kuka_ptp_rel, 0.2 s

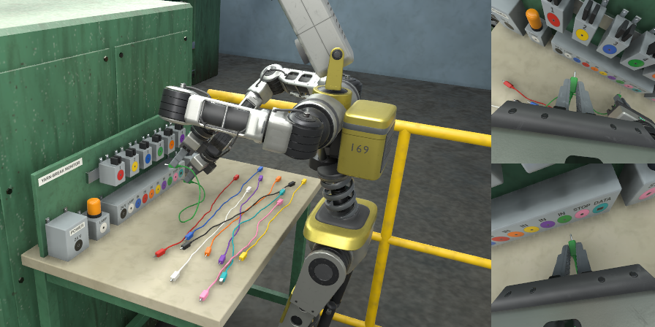R joints 89 26 -127 94 -140 51 -78, 542 -140 58, 58 -4 -81, -6 -100 1, 13. L joints 99 15 -110 105 -121 82 -69, 489 44 198, 57 16 -81, 26 -96 -1, 13. Torso joints 467. Base. Camera -263 1305 809, 35 -85 -38, -91 -40 6

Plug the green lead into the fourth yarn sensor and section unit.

R: PTP_REL {A1 -1.76, A2 -0.99, A3 0.05, A4 -3.48, A5 -0.51, A6 -2.61, A7 -1.82}
R: GRIP(0.0)
L: PTP_REL {A1 0.36, A2 -1.28, A3 0.77, A4 -0.46, A5 -0.12, A6 -1.86, A7 -2.97}
L: GRIP(0.0)
SET_torso({t1 -0.9})
